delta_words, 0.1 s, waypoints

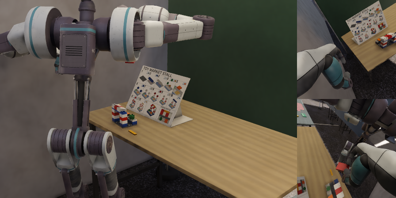R -115 431 1959, 14 99 0, -22 3 -98, 9, tips 24 37 134, 27 76 136, 9 56 78. L -509 584 2220, 4 99 -12, -83 -3 -55, 23, tips 24 -28 133, 25 -88 135, 8 -55 93. Base. Camera 826, 0 32 95, 100 0 0

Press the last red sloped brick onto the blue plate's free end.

R left 27 down 42 near 18 tipnear 1 ccw 9 close 9t501511496i502490495m500500500 L right 1 down 1 ccw 1 open 1t500500500i500500500m500500500 B500500500
